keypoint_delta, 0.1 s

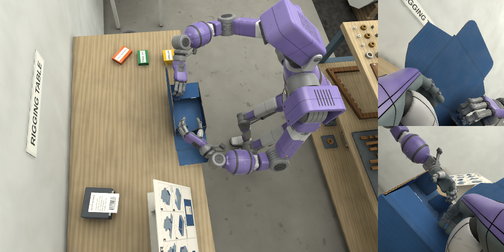R 16 1175 698, -25 91 -32, 22 -27 -94, 59, tips 15 10 124, 21 85 125, 4 83 125, -13 83 122. L 83 1165 525, -11 10 99, 95 29 7, 51, tips 21 -17 125, 21 -83 125, 4 -83 125, -8 -86 122. Base. Camera 2108, 6 92 39, 100 -6 0

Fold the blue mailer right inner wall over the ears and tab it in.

R502503495494497507492508516t500501500i500495500m500495500r500495500 L500513501507496501494496499t494506500i500500500m500500500r496501500 B500500500
